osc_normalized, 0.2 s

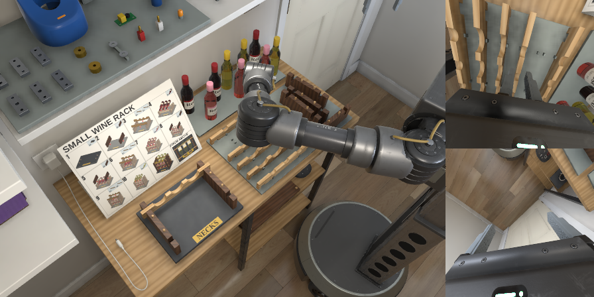R 431 -420 291, 0 0 -100, 68 74 0, 110. L 545 219 96, 0 0 -100, 99 -17 0, 22. Base. Camera 135 903 1216, 34 -42 -84, -78 -62 0

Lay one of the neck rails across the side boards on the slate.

[0.000, 0.000, 0.000, 0.000, 0.000, 0.000, -1.00, -0.023, -0.111, -0.066, 0.000, 0.000, 0.000, 0.60, 0.000, 0.000, 0.000]
